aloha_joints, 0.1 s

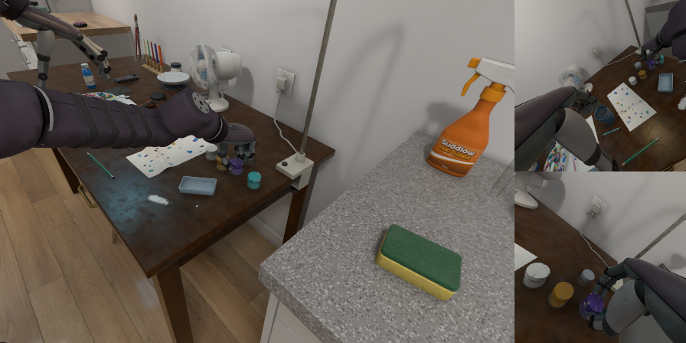R joints -9 75 -2 48 -65 21 56, 909 -93 54, 19 0 -98, 98 -1 19, 29, tips 15 18 139, 24 64 140, 6 62 140, -9 33 62, -22 33 56. L joints -13 18 -3 108 -52 27 46, 654 196 245, 0 0 -100, -100 0 0, 114, tips 15 24 137, 21 -109 141, 4 -109 141, -13 -110 136, -28 -111 118. Torso joints 456. Camera 512 -528 485, 59 53 -61, 71 -70 7
[-0.225, 0.319, -0.048, 1.893, -0.915, 0.479, 0.801, 1.00, 0.015, 0.024, 0.137, 0.021, -0.109, 0.141, 0.004, -0.109, 0.141, -0.013, -0.110, 0.136, -0.028, -0.111, 0.118, -0.152, 1.305, -0.027, 0.839, -1.141, 0.359, 0.974, 0.26, 0.015, 0.018, 0.139, 0.024, 0.064, 0.140, 0.006, 0.062, 0.140, -0.009, 0.033, 0.062, -0.022, 0.033, 0.056, 0.456]

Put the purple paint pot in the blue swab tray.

[-0.225, 0.318, -0.047, 1.892, -0.914, 0.480, 0.799, 1.00, 0.015, 0.024, 0.137, 0.021, -0.109, 0.141, 0.004, -0.109, 0.141, -0.013, -0.110, 0.136, -0.028, -0.111, 0.118, -0.242, 1.145, -0.169, 1.097, -1.189, 0.270, 1.145, 0.13, 0.016, 0.029, 0.137, 0.023, 0.056, 0.138, 0.006, 0.057, 0.138, -0.009, 0.034, 0.060, -0.022, 0.033, 0.054, 0.456]
